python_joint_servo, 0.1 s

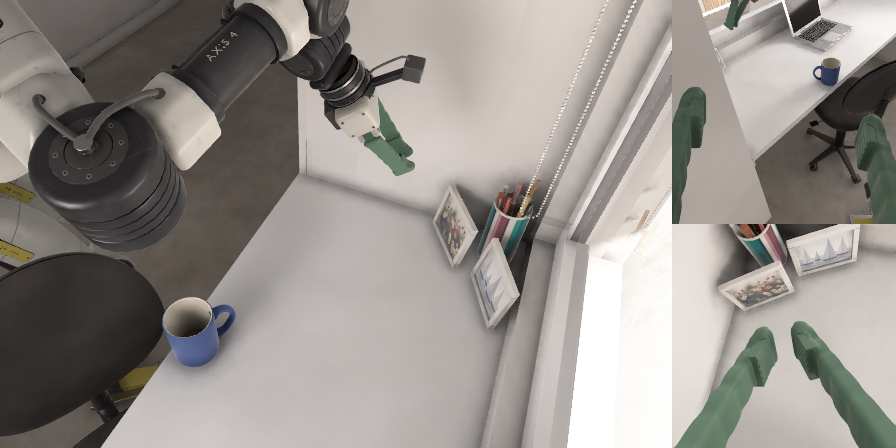R joints 84 67 -46 112 -83 -30 -34, 612 -490 300, 55 -9 -83, -35 -93 -14, 14. L joints 77 53 -22 130 -63 26 -111, 433 118 494, 1 -93 -37, -97 8 -21, 124. Torso joints 476. Camera 270 -1022 811, 28 63 -73, 93 -38 3
right.servo_j([1.474, 1.173, -0.802, 1.950, -1.451, -0.527, -0.595])
right.gripper.move(0.014)
left.servo_j([1.335, 0.922, -0.391, 2.275, -1.099, 0.455, -1.936])
left.gripper.move(0.124)
torso.move(0.476)

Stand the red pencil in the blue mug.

right.servo_j([1.668, 1.096, -1.050, 1.849, -1.460, -0.596, -0.425])
left.servo_j([1.332, 0.923, -0.391, 2.273, -1.098, 0.456, -1.938])
